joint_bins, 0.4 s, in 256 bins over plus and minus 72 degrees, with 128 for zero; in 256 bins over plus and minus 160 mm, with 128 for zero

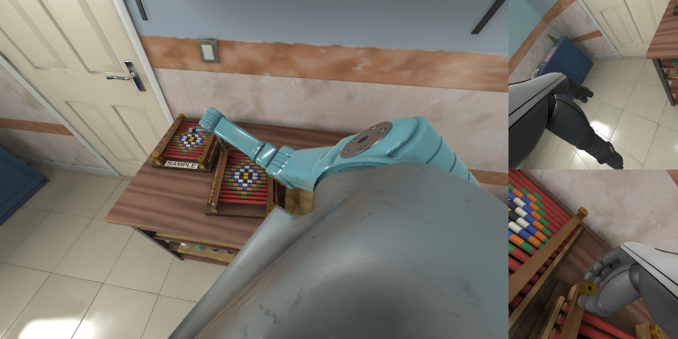R joints 35 24 -12 75 -7 -87 66, 552 -436 879, 0 0 -100, 44 -90 0, 23, tips 15 28 124, 24 66 125, 6 66 125. L joints 119 93 -105 142 68 -73 52, 366 336 1105, 0 0 -100, -100 0 0, 96, tips 15 12 123, 21 -106 124, 4 -106 125. Torso joints 368. Base. Head -52 51. Camera 95 -59 1418, 39 -49 -78, -78 -62 0

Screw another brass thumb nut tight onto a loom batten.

131 122 123 127 125 126 128 83 128 124 128 128 132 128 128 131 128 128 128 128 129 128 128 128 255 128 128 128 128 128 128 128 128 128 128 128 128 128 128 128
